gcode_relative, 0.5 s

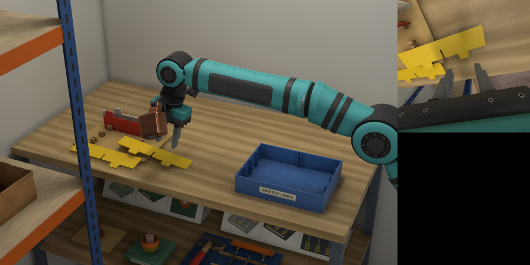R 1031 -3 95, 15 3 -99, -98 9 -15, 42. Camera 313 1312 944, 37 -79 -48, -91 -42 -2

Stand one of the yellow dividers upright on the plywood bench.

G91 G1 X1.0 Y0.8 Z-35.8 A-1.1 B-0.2 C1.7 S42.4
